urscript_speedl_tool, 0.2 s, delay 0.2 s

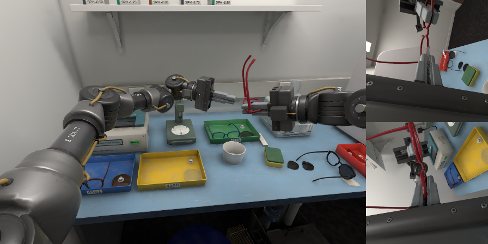R 187 254 515, -77 29 58, 22 96 -18, 4. L 162 264 603, 90 5 -43, -6 100 -2, 2. Camera 567, 0 50 86, 100 0 0

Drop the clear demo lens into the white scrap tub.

speedl(in_tool([0.000, 0.000, 0.000, 0.00, 0.00, 0.00]), a=5) # right
rq_move(255) # right
speedl(in_tool([-0.039, 0.064, -0.022, -0.18, -0.48, -1.06]), a=5) # left
rq_move(255) # left
